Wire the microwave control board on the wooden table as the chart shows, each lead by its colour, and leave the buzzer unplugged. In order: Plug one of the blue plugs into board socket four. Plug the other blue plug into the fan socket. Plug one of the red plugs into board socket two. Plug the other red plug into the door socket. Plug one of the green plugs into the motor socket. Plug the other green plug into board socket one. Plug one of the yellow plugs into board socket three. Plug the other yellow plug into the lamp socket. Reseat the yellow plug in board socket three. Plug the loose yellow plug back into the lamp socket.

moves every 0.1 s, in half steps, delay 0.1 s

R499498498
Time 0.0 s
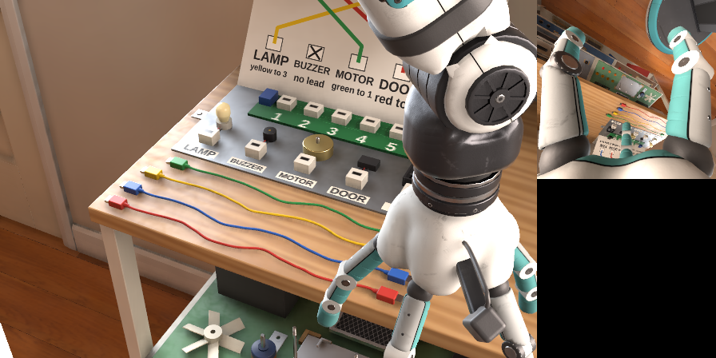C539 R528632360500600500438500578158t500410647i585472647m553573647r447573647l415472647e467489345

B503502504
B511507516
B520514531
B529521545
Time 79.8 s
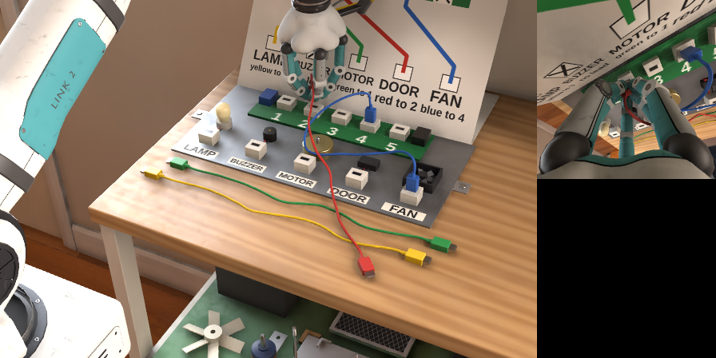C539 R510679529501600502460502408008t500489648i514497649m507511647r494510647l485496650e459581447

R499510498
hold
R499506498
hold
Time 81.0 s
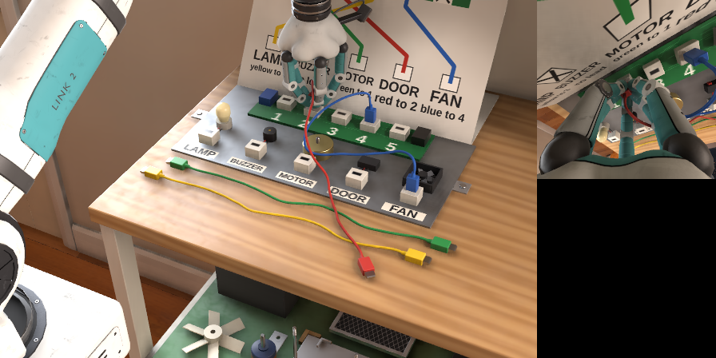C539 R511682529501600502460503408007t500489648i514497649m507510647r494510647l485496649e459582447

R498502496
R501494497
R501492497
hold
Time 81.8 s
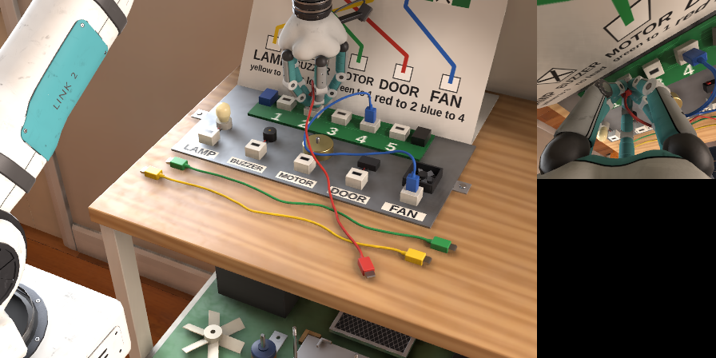C539 R511682529501600502460502408011t500489648i515496648m507513647r493512647l484495649e459581447

Rt500491499i505497500m505505500r495505500l495498500
Rt500490499i500501498m505505500r495505500l501501498
Rt500489499i499503498r495505500l503502497
Rt500488501m502502500r497503500
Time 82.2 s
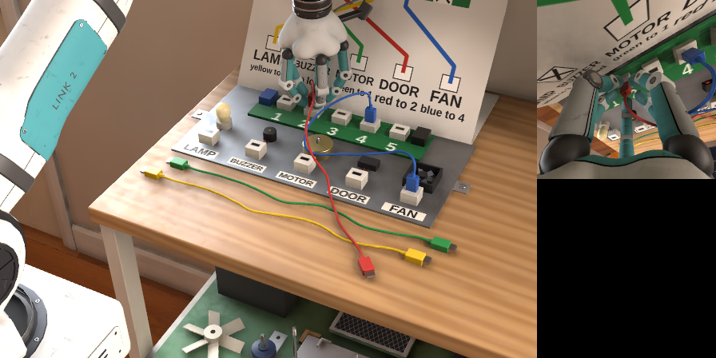C539 R511681529501600502460502408029t500477646i519492648m513518647r488518647l480493648e459581447

Rt500492501l502501499
Ri499501500
Rt500499500
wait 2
R499474498500494500500
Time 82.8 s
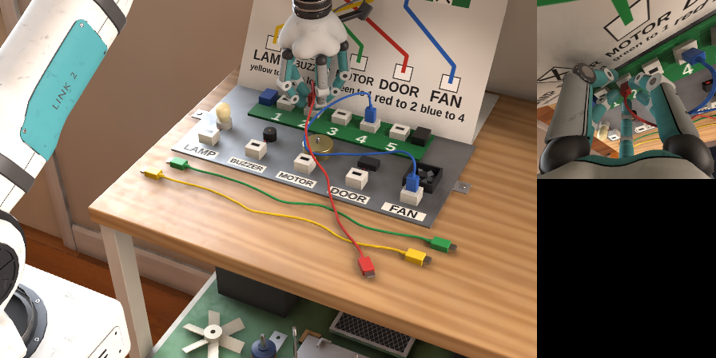C539 R511681529501600502460502408038t500467647i518494647m514520647r486520647l482494647e459581447

R500450496504488498500
R503448479513474491500
R504460460524458481500
R506468450525448478500
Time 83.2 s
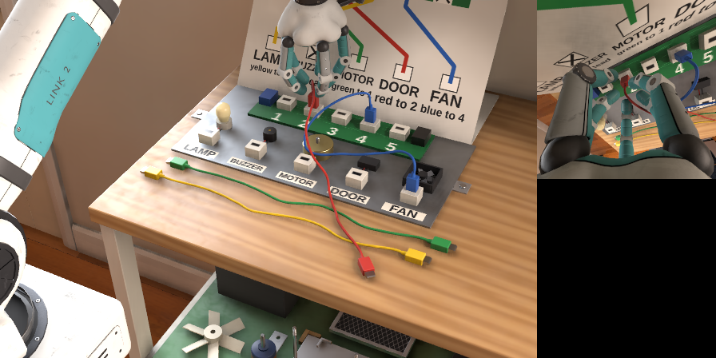C539 R511674527504600506470507405038t500467647i517494647m514520647r486520647l482494647e457574443

R509482442512440483500
R512494436498432487500
R512496436492428488500
R510492436491428487500
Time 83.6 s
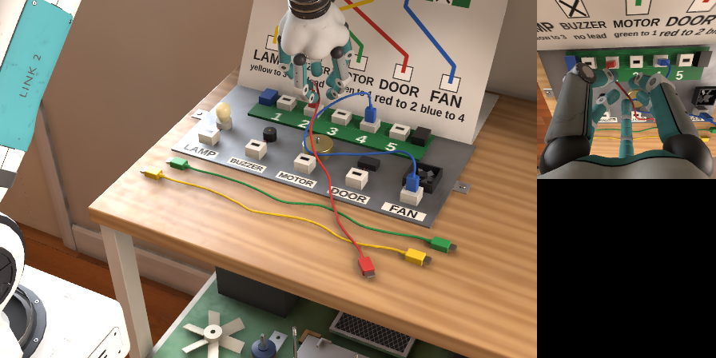C539 R513669514510598520524517404038t500467647i517494647m514520647r486520647l482494647e453560428

R510492439491428487500
R509494442491428487500
R510498444488428490500
R510498445485428492500
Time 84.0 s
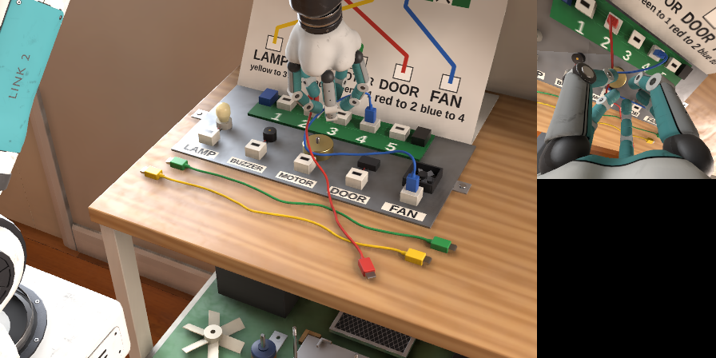C539 R515668502509598519567508426038t500467647i517494647m514520647r486520647l482494647e452556423

R510498448482428496500
R510498448479428499500
R510500448480428501500
R510498448483428502500
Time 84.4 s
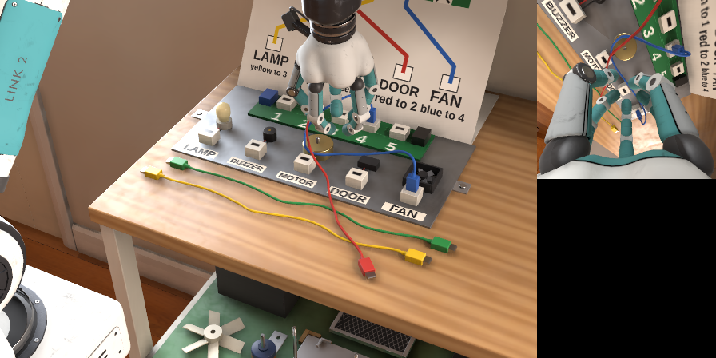C539 R518668489504600509598498479038t500467647i517494647m514520647r486520647l482494647e454555419

R509498446486428503500
R507498447488428504500
R509498446494426501500
R509498446498426501500
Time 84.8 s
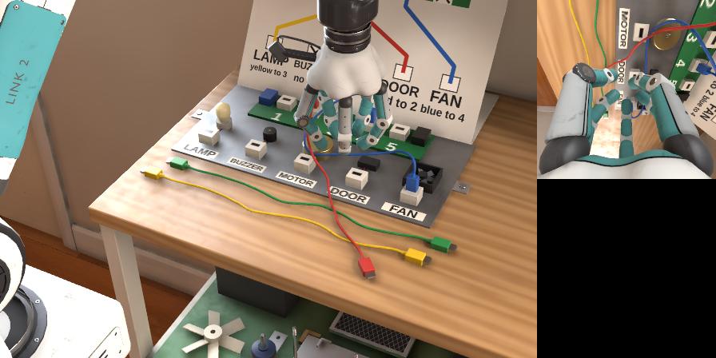C539 R520668478500600500594500534038t500467647i517494647m514520647r486520647l482494647e455554416

R510498444500428500500
R510498444500428500500
R509500442500426500500
R510498439499426498500
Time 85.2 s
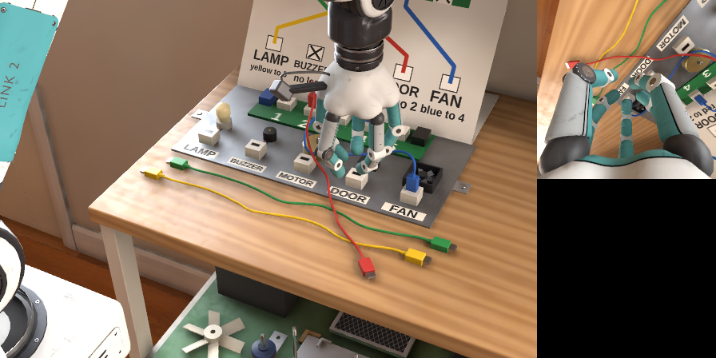C539 R522668465500600500561500579038t500467647i517494647m514520647r486520647l482494647e454552411

R510500435499428498500
R509502433500428500500
R510508432500430500500
R510516439500438500500
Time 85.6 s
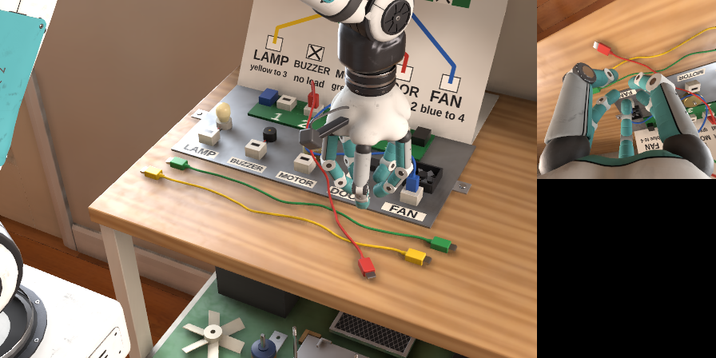C539 R524669453500600500516500599038t500467647i517494647m514520647r486520647l482494647e453550406

R506528459500454500500
R503530479499468498500
R499516489497484499500
hold
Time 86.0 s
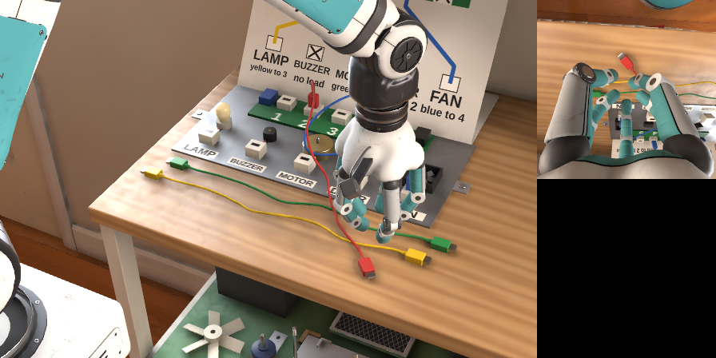C539 R526674444500600501479499598038t500467647i517494647m514520647r486520647l482494647e455550404

R499498498500500500500
hold
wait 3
R497498499
hold
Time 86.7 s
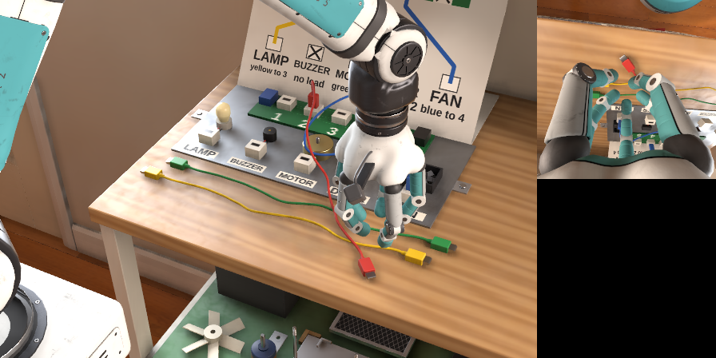C539 R526675443500600500478500597038t500467647i517494647m514520647r486520647l482494647e456550404

hold
Ri498501500l502501500
hold
hold
Ri499500500
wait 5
R487524496
R474548493
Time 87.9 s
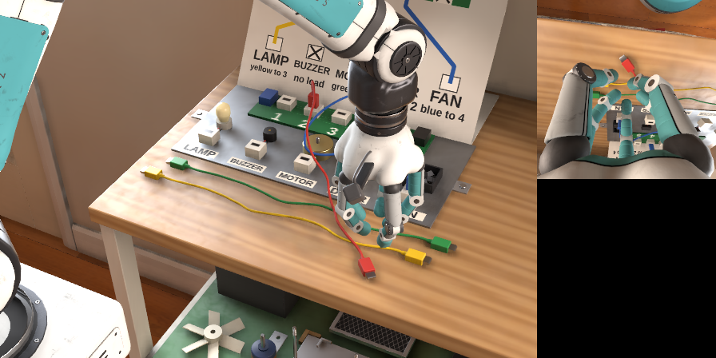C539 R526675443500600500478500597038t500467647i516495647m514520647r486520647l484495647e456550404

R479550495
R494538496
R499526498
R499518498
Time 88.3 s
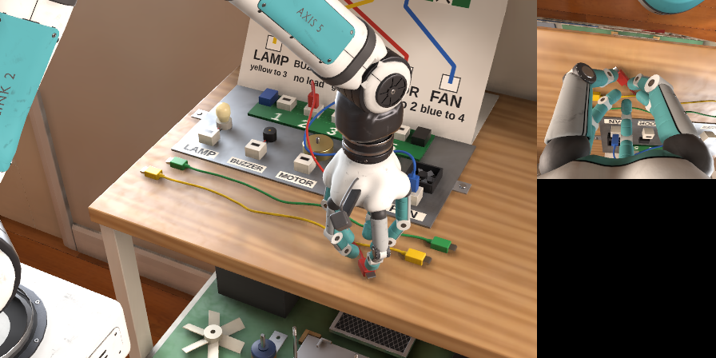C539 R522686443500600500478500597038t500467647i515495647m514520647r486520647l484495647e459552406

R499512498
R501510497
R501510497
R499508498t500501500
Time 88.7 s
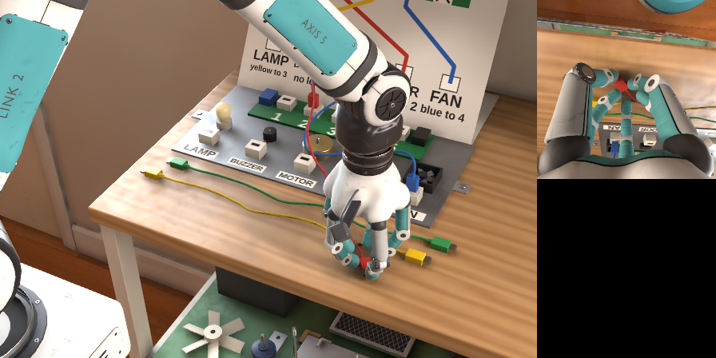C539 R523688442500600500478500597038t500467647i516495647m514520647r486520647l484495647e460553407

hold
Rt500503499
Rt500504499
Rt500505498
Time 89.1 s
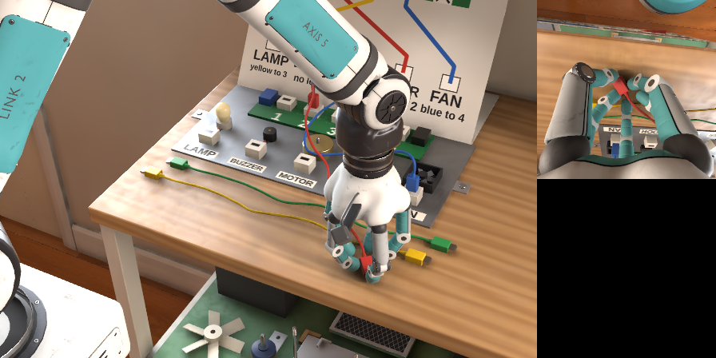C539 R523689442500600500478500597039t500467647i516495647m514520647r486520647l484495647e461554407

Ri498501500m499498500r501498500
Rt500501500i496501500m498496501r502497501l504501500
R499500498t500498501m498496500r502497500
Rt500495502i496501500m498496500r503496500
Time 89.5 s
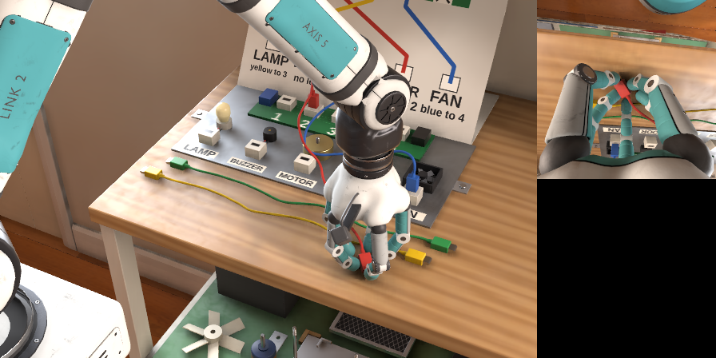C539 R523689442500600500478500597034t500471645i515495647m513519647r486519647l484495647e461554407

Rt500494502m497496499l504501499
Rt500497501m498498499l504500499
Rl505500500
Rt500502500l505499500
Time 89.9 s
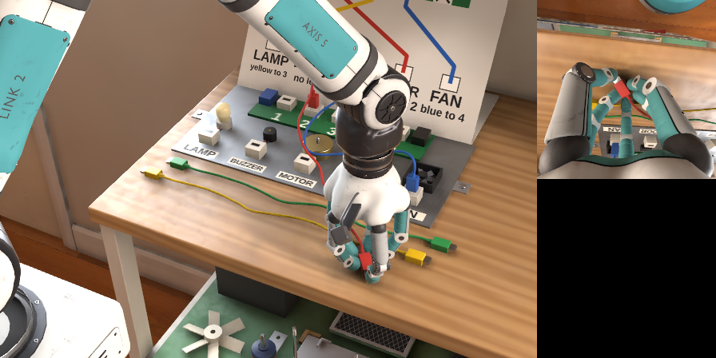C539 R523689442500600500478500597031t500466647i514496648m511514647r489515647l485496648e461554407

Rt500502499i496501499m500501500
Ri495501499l502499500
hold
hold
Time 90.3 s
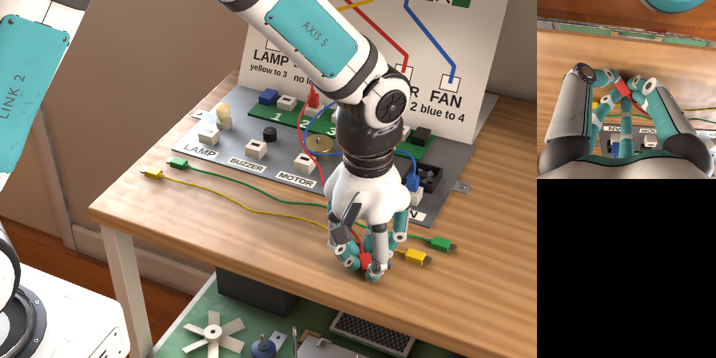C539 R523689442500600500478500597030t500467647i515496649m510514646r489515647l486496649e461553407

R497482499501504502500i496501499l502499499
R499458503503508501500
R503440519504514500500l504500498
R506436538504522500500i497500498
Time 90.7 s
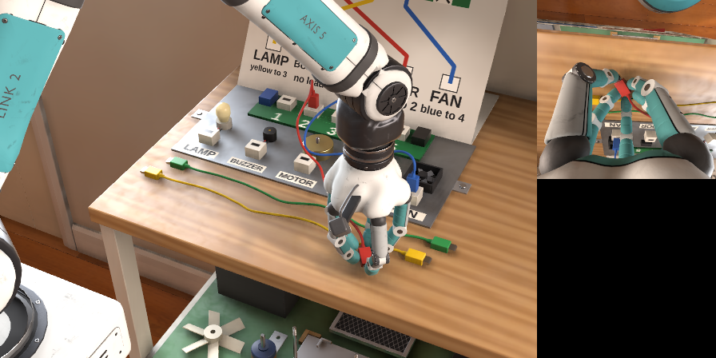C539 R523685443500600501481499598030t500468646i514496650m510515646r489515647l485495650e458552406

R508448556504526500500l503501499
R508462570504530500500
R510478578507532501500
R512488581507532501500
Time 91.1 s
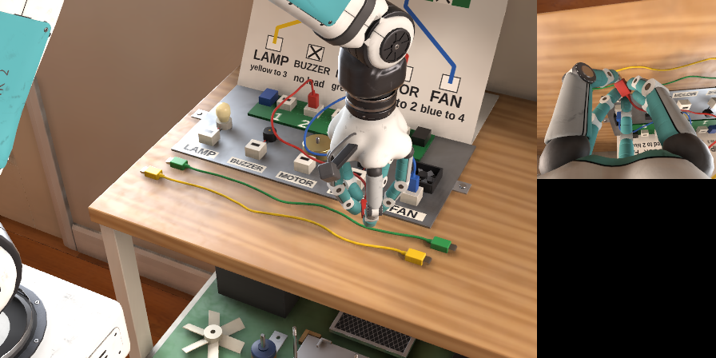C539 R524673455500600504500496600030t500468646i514496649m510515646r489515647l485495650e455551407

R512494581508534498500
R510496582510534497500
R509498580513532495500
R510502578517528494500
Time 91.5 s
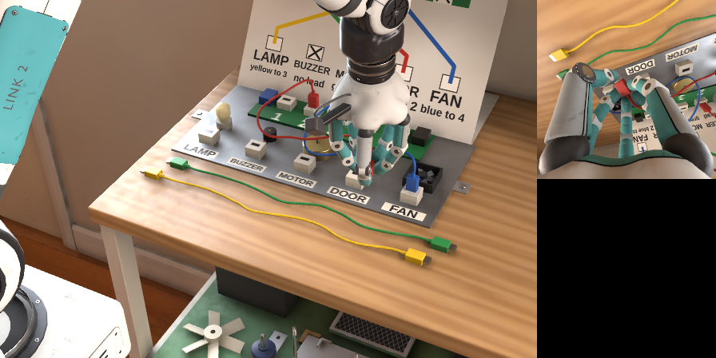C539 R527672474503600509526490596030t500468646i514496649m510515646r489515647l485496650e458555414

R509510572509524495500
R508516561498520501500
R506526542497516504500
R504530521499510503500
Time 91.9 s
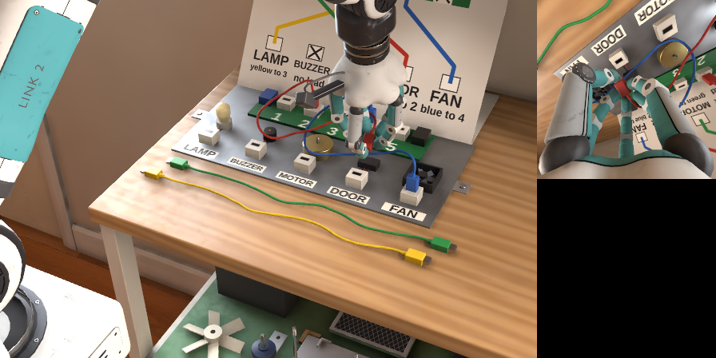C539 R529674490507599513543485589030t500468646i514496649m510515646r489515647l485496650e461560422

R499518507500504500500
hold
R499498498502500499500
hold
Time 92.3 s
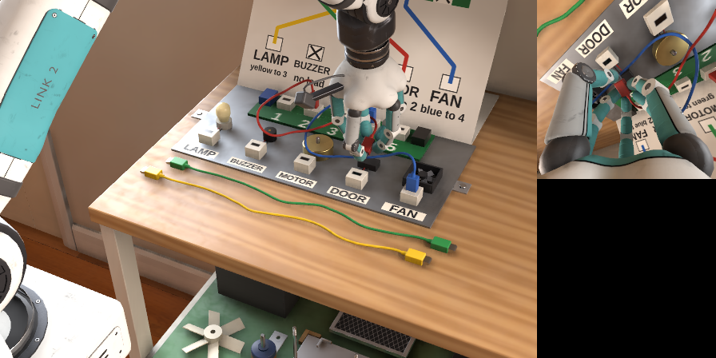C539 R529679493507599512548486587030t500468646i514496649m510515646r489515647l485496650e462563425

Rt500497501m499498501r501498500
Rt500480501m499498500
Rt500474503l503500499
Rt500474502
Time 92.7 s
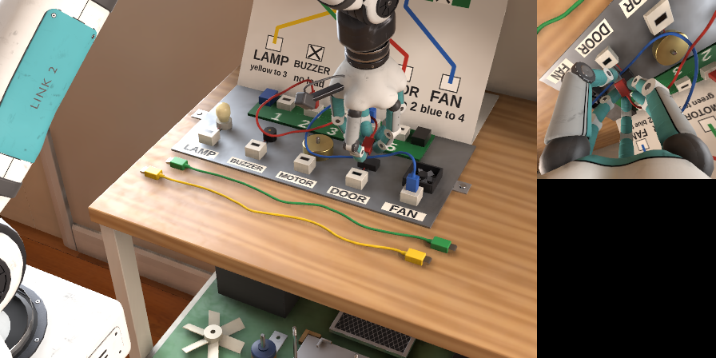C539 R529679493507599512548486587032t500463647i514496649m510514647r490514647l485496650e462563425

Rt500475499
hold
hold
Rt500496499
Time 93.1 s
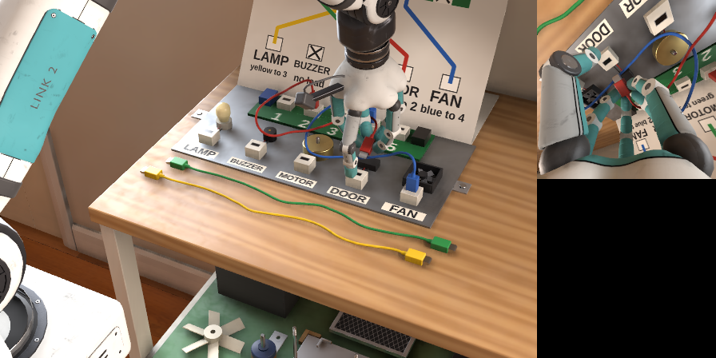C539 R529679493507599512548486587052t500431648i514496649m509513647r490513647l485496650e462563425

hold
hold
R496506493
R496512488
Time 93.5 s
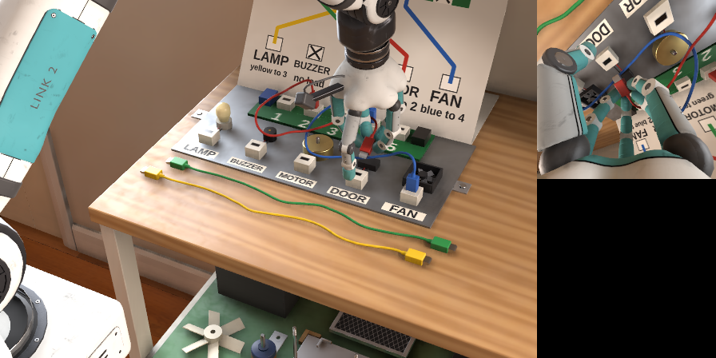C539 R529679493507599512548486587055t500427647i514496649m509513647r490513647l485496650e462563425

R499516494
R500520500
R501518502
R500512500
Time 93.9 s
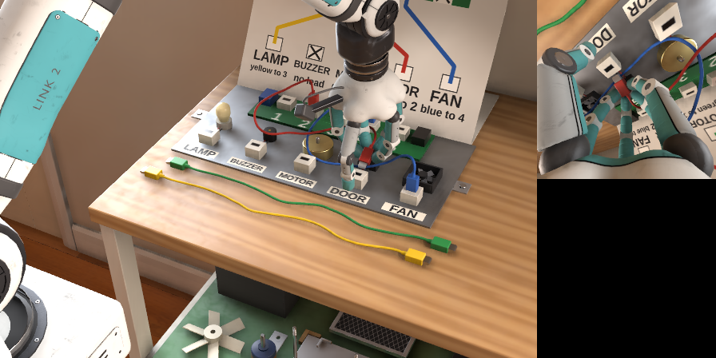C539 R529683492507599512548486587055t500427647i514496649m509513647r490513647l485496650e463564426

R498504496
R497500495
R497494495498500501500
R496492493495500503500
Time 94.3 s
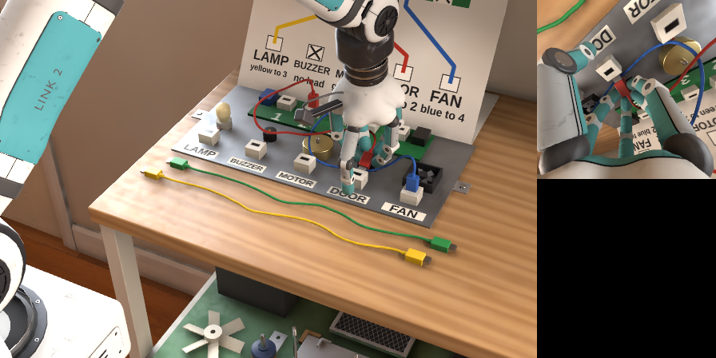C539 R529684492507599512548486587055t500427647i514496649m509513647r490513647l485496650e464565426

R496490493493500504500
R497492495495500503500
R497492495495500503500
R496492493493500504500
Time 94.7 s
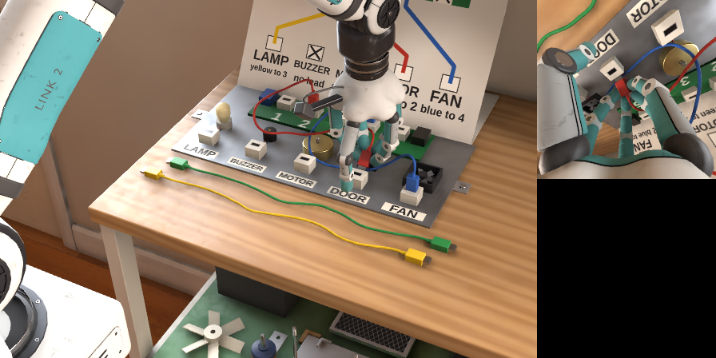C539 R528683491505600508548491587055t500427647i514496649m509513647r490513647l485496650e464565426

R496494493493500504500
R496494493495500503500
R495494491495500503500
R495494491493500504500
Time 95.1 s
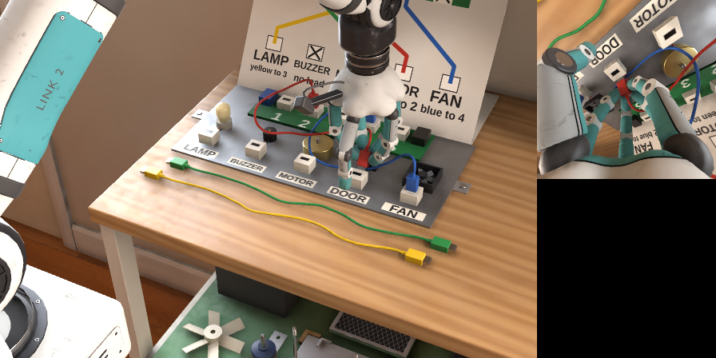C539 R528682490502600503548496588055t500427647i514496649m509513646r490513647l485496650e464565427

R495496491
R495496491
R495494491498500501500
R495496491
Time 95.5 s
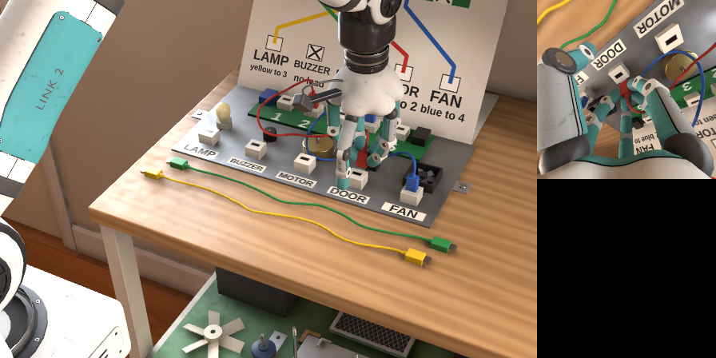C539 R527681488501600500548499588054t500427647i514497649m509513646r490513647l485496650e464565427

R495496491
R495498491
R496502493
R498504496
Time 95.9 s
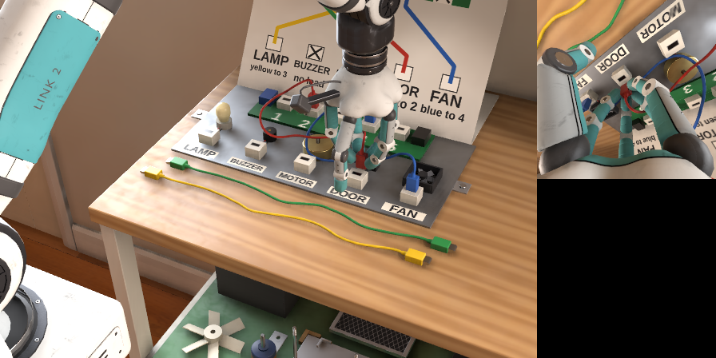C539 R526681486500600500548500588054t500427647i514496649m509513646r490513647l485496650e463564426

R499504498
hold
hold
Rt500515500
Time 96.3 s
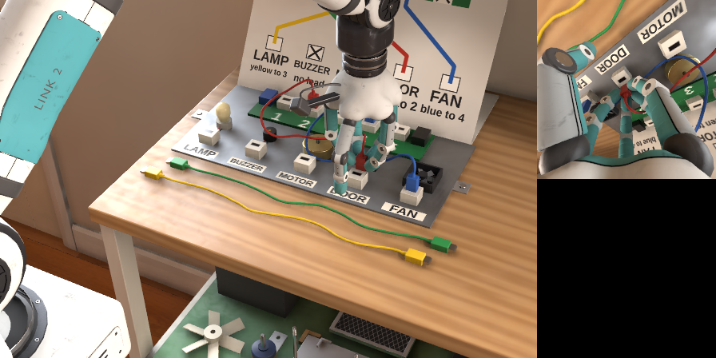C539 R526682486501600500548500588054t500427647i514496649m509513646r490513647l485496650e464565426

Rt500527501m501501501
Rt500518503i497500499
Rt500513503
Rt500513502
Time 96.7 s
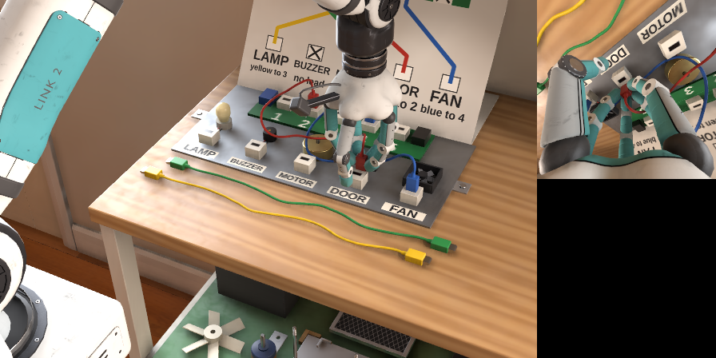C539 R526682486500600500548500588041t500448649i514497649m510513647r490513647l485496650e464565426

Rt500517500r501500499
Rt500518499m500500499
Rt500518498i497500499
hold
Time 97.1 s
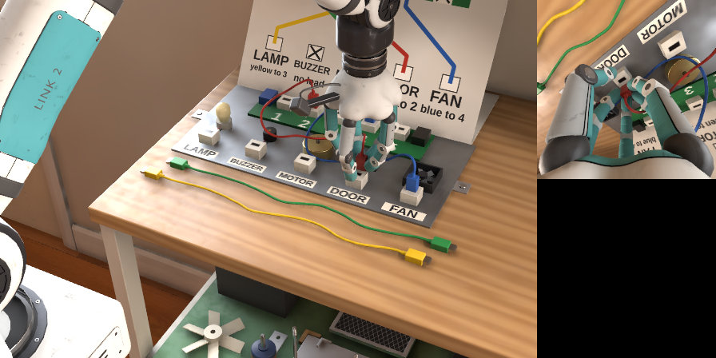C539 R526682486500600500548500588028t500467650i514497649m510513647r491513646l485496650e464565426

hold
hold
hold
Rt500514498i493500496m495493498r505493498l508501496
Ri491500495
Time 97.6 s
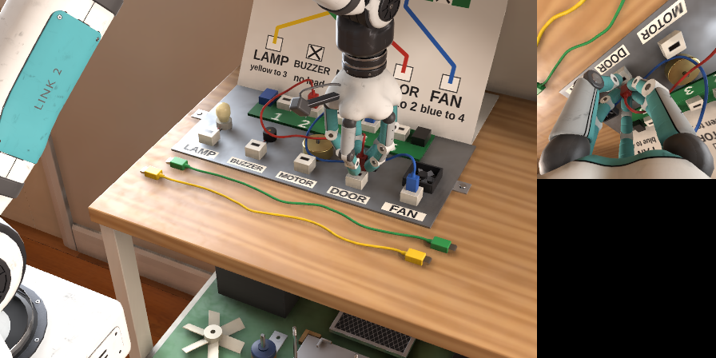C539 R526682486500600500548500588021t500477648i514497649m510513646r491513646l485496650e464565426

Rt500515497i490500495
Rt500514494i488501493m495494498r504492497
Rt500520490i485502492m494493497r505491496
Rt500520489l508501496
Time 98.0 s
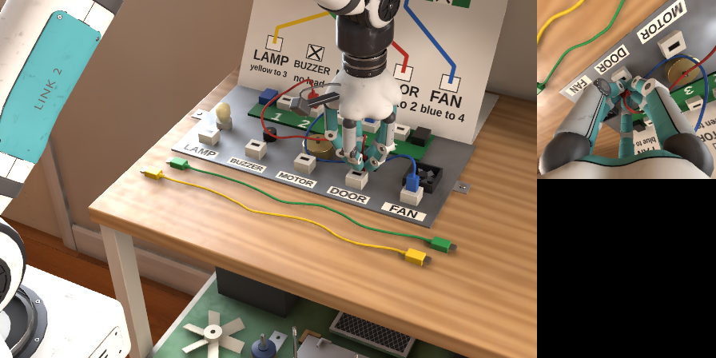C539 R526682486501600500548500588010t500488648i513496648m508511647r493511647l485496650e464565426

hold
hold
Ri497499499
Ri495498498
